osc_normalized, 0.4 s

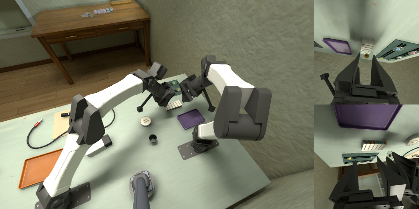R 283 -344 92, 49 33 -81, -44 89 10, 55. L 316 -224 67, 1 -61 -79, 100 1 1, 35. Camera -90 -27 638, 57 -22 -79, -36 -93 0

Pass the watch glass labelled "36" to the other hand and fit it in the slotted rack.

[0.000, 0.000, 0.000, 0.000, 0.000, 0.000, -0.46, 0.009, -0.070, -0.070, -0.047, 0.001, -0.025, 0.18]
